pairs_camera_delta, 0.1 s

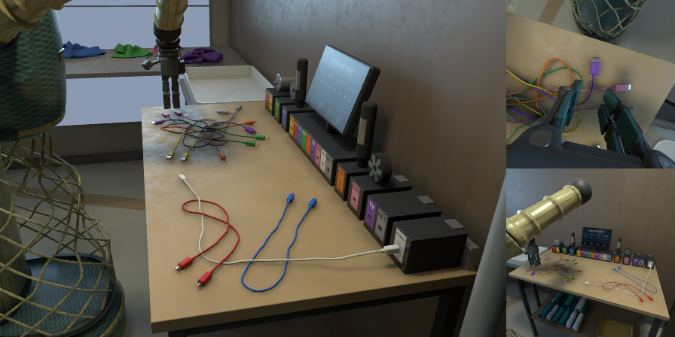R -268 -222 1495, -2 90 43, -21 -43 88, 39. Base. Camera 523, 2 -90 -43

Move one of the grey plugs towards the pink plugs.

position x=+47 y=-18 z=+27 rotation rx=-0.5 ry=+9.5 rz=+4.7 grip=+4 | base forward=+0 left=+0 turn_left=+0.0
